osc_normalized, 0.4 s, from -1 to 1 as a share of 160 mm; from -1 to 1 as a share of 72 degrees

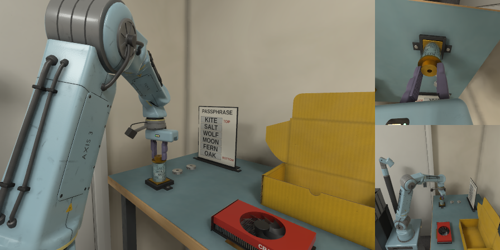R 421 215 950, 1 1 -100, -30 95 0, 29. Base. Camera 74 -295 1125, 69 71 -12, 72 -69 1

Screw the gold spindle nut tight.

[0.067, -0.010, 0.000, 0.005, 0.006, -0.622, 1.00, 0.000, 0.000, 0.000]
